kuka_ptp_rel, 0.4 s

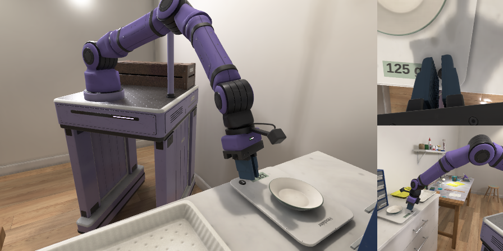R joints -76 66 -33 70 50 35 150, 664 642 52, 19 29 -94, 85 -52 1, 8. Camera 1134 614 336, -91 -24 -35, -27 96 2

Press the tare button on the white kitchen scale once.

PTP_REL {A1 -2.82, A2 -9.59, A3 -1.26, A4 10.10, A5 -1.62, A6 -0.10, A7 -1.81}
GRIP(80.5)
